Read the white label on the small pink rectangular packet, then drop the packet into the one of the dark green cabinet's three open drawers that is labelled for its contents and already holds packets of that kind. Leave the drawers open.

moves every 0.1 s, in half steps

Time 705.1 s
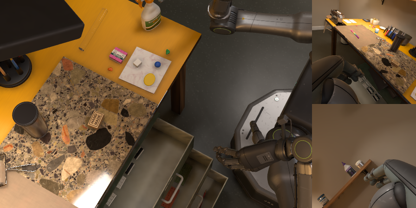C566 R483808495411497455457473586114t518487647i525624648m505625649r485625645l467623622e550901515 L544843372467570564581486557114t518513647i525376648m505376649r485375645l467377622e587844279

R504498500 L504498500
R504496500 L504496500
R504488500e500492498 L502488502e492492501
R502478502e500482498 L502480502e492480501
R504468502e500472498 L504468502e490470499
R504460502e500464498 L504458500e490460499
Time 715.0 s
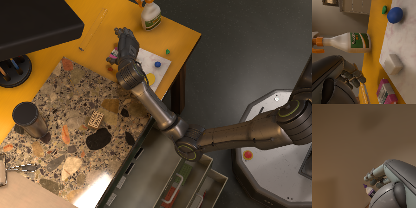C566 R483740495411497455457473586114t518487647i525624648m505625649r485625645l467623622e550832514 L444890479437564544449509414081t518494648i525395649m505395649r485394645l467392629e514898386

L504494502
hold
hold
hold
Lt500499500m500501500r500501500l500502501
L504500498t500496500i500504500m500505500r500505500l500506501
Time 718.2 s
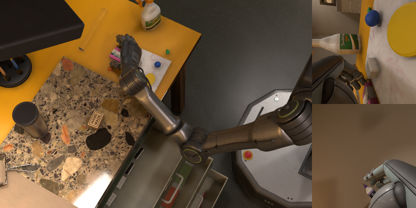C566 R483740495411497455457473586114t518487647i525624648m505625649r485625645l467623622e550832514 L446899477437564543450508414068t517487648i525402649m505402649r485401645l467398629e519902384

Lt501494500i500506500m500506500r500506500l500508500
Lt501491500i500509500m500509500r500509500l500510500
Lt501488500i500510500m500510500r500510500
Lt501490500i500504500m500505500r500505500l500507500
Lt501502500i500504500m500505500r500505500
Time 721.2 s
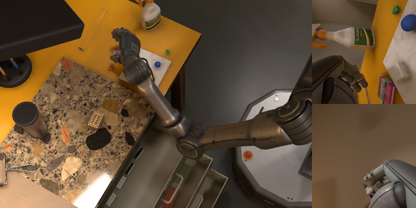C566 R483740495411497455457473586114t518487647i525624648m505625649r485625645l467623622e550832514 L446888477435568533462509408054t518480648i525408649m505408649r485408645l467405630e516899388

L509504509495466489500t500511500i500490500m500490500r500490500l501493501
L511508509495468489500t500511500i500490500m500490500r500490500l500491500
L511508511495470491500
L509510511497476492500
L507508509497480494500
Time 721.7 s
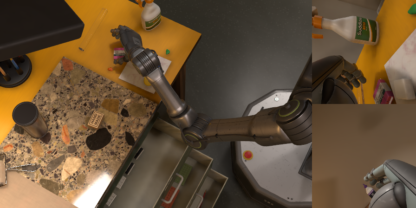C566 R483740495411497455457473586114t518487647i525624648m505625649r485625645l467623622e550832514 L447891479435575515486508401081t518494648i525395649m505395649r485394645l467392629e521901398

L506504505498488496500
L504500502
hold
hold
Lt500496500i500501500m500502500r500502500l500502500
L502502500t500494500i500505500m500505500r500505500l500505500
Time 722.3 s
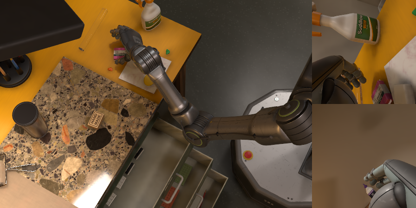C566 R483740495411497455457473586114t518487647i525624648m505625649r485625645l467623622e550832514 L447892479436576512490507401080t518493648i525395649m505395649r485395645l467393630e522902400

L502506500l500504500
L504510500i500501500m500501500r500503500
L504510502t500492500i500503500m500502500
L504512502500502500500t500498500i500501500m500501500r500501500
L502512500t500502500
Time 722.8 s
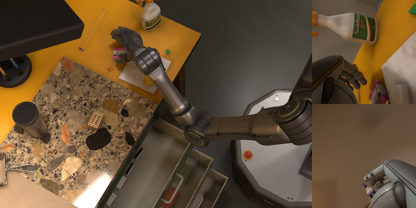C566 R483740495411497455457473586114t518487647i525624648m505625649r485625645l467623622e550832514 L448894479436575512490507401066t518484648i525401649m505400649r485400645l467397630e523903400

L502510500t500504500
L502510500
L504510500
L502510500
L502510500
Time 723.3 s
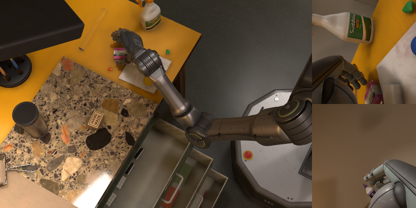C566 R483740495411497455457473586114t518487647i525624648m505625649r485625645l467623622e550832514 L448897479436576513489508401070t518488648i525401649m505400649r485400645l467397630e525904399

L502510500
L502510500
L502510500
L502510500
L502512500
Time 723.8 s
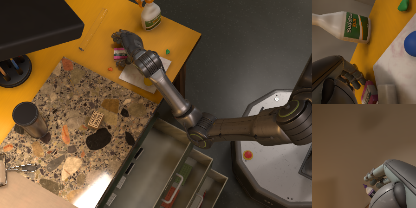C566 R483739495411497455457473586114t518487647i525624648m505625649r485625645l467623622e550832514 L448899479435575513489507401070t516488648i525401649m505400649r485400645l467397630e526905399

L502496500
Lt503500501
L500496500t504500501
hold
Lt504500500
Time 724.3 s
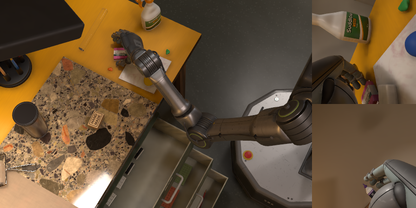C566 R483740495411497455457473586114t518487647i525624648m505625649r485625645l467623622e550832514 L448899479436575512489507401070t517488648i525401649m505400649r485400645l467397630e526905399

hold
Lt502498500i500503500m500503500r500503500l500504500
Lt501495500i500506500m500506500r500507500l500507500
Lt501491500i500509500m500509500r500509500l500510500
Lt501489500i500510500m500510500r500510500l500510500
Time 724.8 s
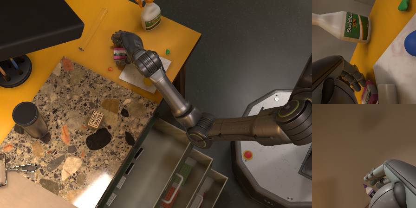C566 R483740495411497455457473586114t518487647i525624648m505625649r485625645l467623622e550832514 L448899479436575513489507401056t517482648i525408649m505408649r485408645l468407630e526905399

Lt501489500i500505500m500510500r500505500l500505500
Lt501497500i500506500m500505500r500505500l500505500
Li500503500m500499500r500505500l500504500
Lt502492499i500506499m500499500
Lt502484497i500509498m500502499
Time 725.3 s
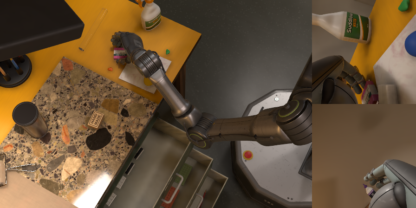C566 R483740495411497455457473586114t518487647i525624648m505625649r485625645l467623622e550832514 L448899479436575513489508401047t517477648i525412649m505414649r485417645l468414630e526905399

Lt502482496i500510498m500504499
Lt502481496i500514498m500505499r500501500l500501500
Li499515497r500503500l500503500
L502492500m500504499
L502480500
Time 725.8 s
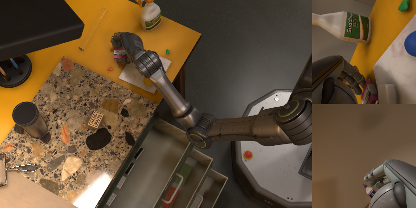C566 R483740495411497455457473586114t518487647i525624648m505625649r485625645l467623622e550832514 L448899479436576513489508401044t517475648i525412649m505416649r485419645l468417630e526905399

L502458500
L502434500
L504432500
L504452502
hold
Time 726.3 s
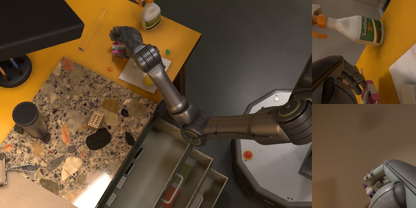C566 R483740495411497455457473586114t518487647i525624648m505625649r485625645l467623622e550832514 L448888479436575513489508401044t517475648i525412649m505416648r485420645l468417630e520900400

L502492500
hold
hold
L508484479498504500500
L517472454498508500500
L526462428498510502500
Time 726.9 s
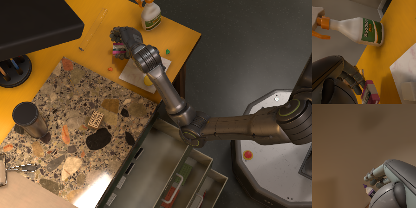C566 R483740495411497455457473586114t518487647i525624648m505625649r485625645l467623622e550832514 L449886476436576513487507401044t517475648i525412649m505416648r485420645l468417630e518899397

L536460411498512500500
L545462398496514500500
L553466387494516499500
L559476382492516499500
L566482380490516499500
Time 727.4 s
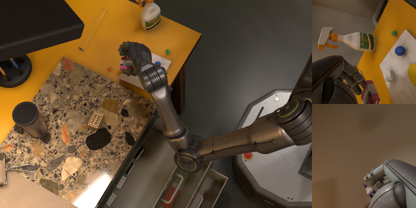C566 R483740494411497455457473586114t518487647i525624648m505625649r485625645l467623622e550832514 L458879454437575518477504403044t517475648i525412649m505416648r485420645l468417630e513897373

L569488383488514499500
L573494385488514499500
L579504388486516498500
L584514393486516496500
L588526399485516494500
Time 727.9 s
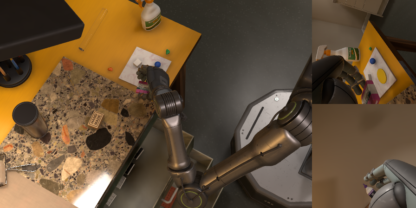C566 R483740494411497455457473586114t518487647i525624648m505625649r485625645l467623622e550832515 L474879430439577519466496406044t517475648i525412649m505416648r485420645l468417630e514889338

L587540405485516492500
L584556415483516492500
L579572420483516490500
L570586429485516490500
L557600436487516491500
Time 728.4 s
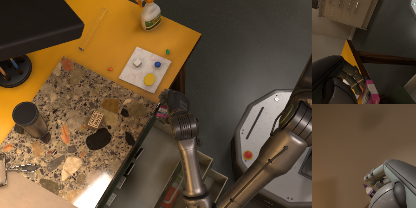C566 R483740495411497455457473586114t518487647i525624648m505625649r485625645l467623622e550832515 L492892411445582516455487412044t517475648i525412649m505416648r485420645l468417630e527883313

L538610444489514491500
L521618452491512491500
L504624460493510491500
L489628469495508491500
L481628476495506491500
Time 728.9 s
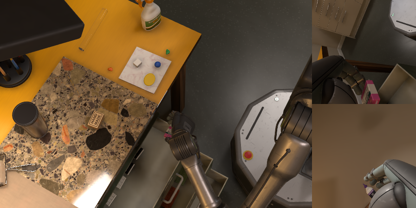C566 R483740494411497455457473586114t518487647i525624648m505625649r485625645l467623622e550832515 L496915402451586516447485417044t517475648i525412649m505416648r485420645l468417630e546894307

L474628481495504493500
L471626487495504493500
L469626492495504493500
L466626496495504493500
L466626500494504495500
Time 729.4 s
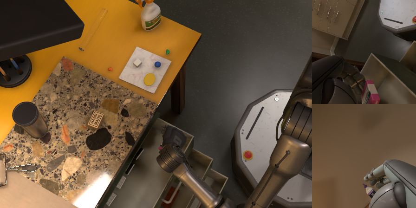C566 R483740495411497455457473586114t518487647i525624648m505625649r485625645l467623622e550832515 L489947398458589515442486420044t517475648i525412649m505416648r485420645l468417630e555907318

L467620504496504496500
L471612507496502498500
L477598508494502497500
L481586508494502497500
L485570506496502498500
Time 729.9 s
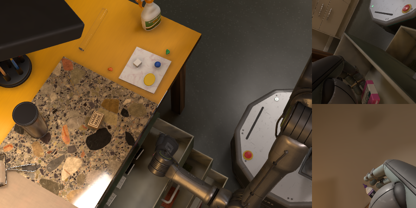C566 R483740495411497455457473586114t518487647i525624648m505625649r485625645l467623622e550832515 L483972399461591513440485421044t517475648i525412649m505416648r485420645l468417630e556915332

L489558507
L496534504498502500500
L500516502t501483496i500515497
hold
hold
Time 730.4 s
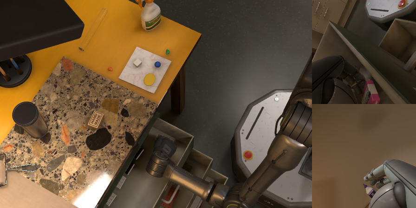C566 R483740495411497455457473586114t518487647i525624648m505625649r485625645l467623622e550832515 L481980400462592512439485422044t516475648i525412649m505416648r485420645l468417630e555917337

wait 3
L500496500
hold
hold
Lt502491499i499507499m500502500
Lt501500500i500501500m500500501
Lt500501500i500499500m500499500r500499500l500499500
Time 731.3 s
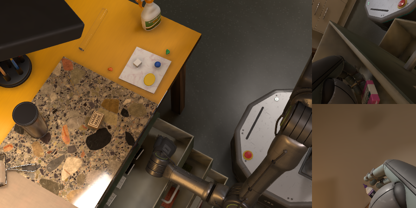C566 R483740495411497455457473586114t518487647i525624648m505625649r485625645l467623622e550832515 L481980400462592512439485422045t516476648i525411650m505416649r485420645l468417630e555916337

hold
Lt499500500i500499500m500498500r500498500l500498500
Lt500501500m500498500r500498500l500498500
Lt500505500i500496500m500494500r500494500l500494500
Lt501508500i500493500m500490500r500488500l500488500
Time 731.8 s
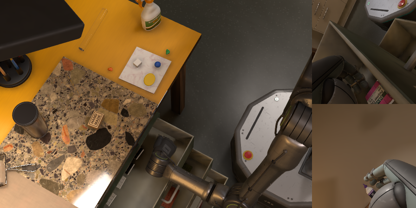C566 R483740495411497455457473586114t518487647i525624648m505625649r485625645l467623622e550832515 L481980400462592512439485422051t516479648i526409650m505412649r485416645l468413630e555916337

Lt501507500m500491500r500487500l500489500
Lt501504500r500491500l500493500
Lt501502500m500498500l500496500
hold
L502486496
